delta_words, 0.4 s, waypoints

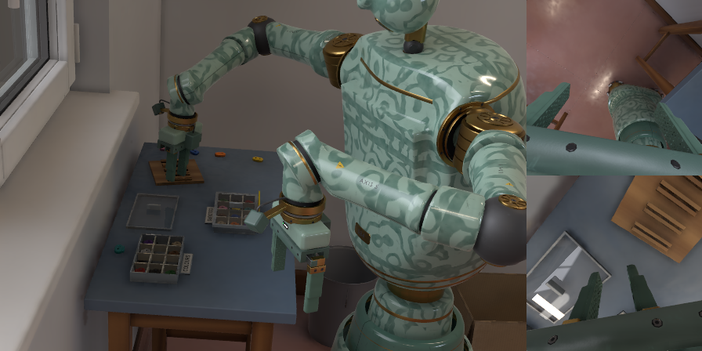R -146 811 1712, -7 100 0, 51 4 86, 34. L 98 678 1061, 0 100 1, -39 0 92, 110. Base. Camera 868, 3 42 91, 100 -7 0

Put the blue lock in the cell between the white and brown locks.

R right 14 down 6 away 144 cw 11 tipright 2 L right 0 tipaway 0 B500500500
